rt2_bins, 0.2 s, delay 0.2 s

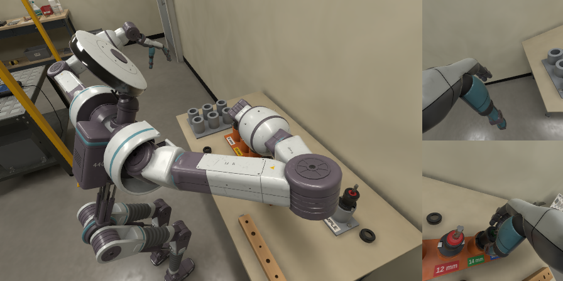R 567 -323 165, -1 -1 -100, 62 -79 0, 57, tips 21 20 153, 33 96 154, 9 97 155. L 603 588 329, 0 0 -100, -100 0 0, 119, tips 22 14 152, 30 -130 154, 6 -130 154. Camera -47 -740 916, 44 59 -68, 74 -66 -10

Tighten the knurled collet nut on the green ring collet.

0 128 128 128 128 127 195 136 128 128 128 128 128 128 128 128 128 128 128 128 128 128 128 0 128 128 128 128 128 128 128 128 128
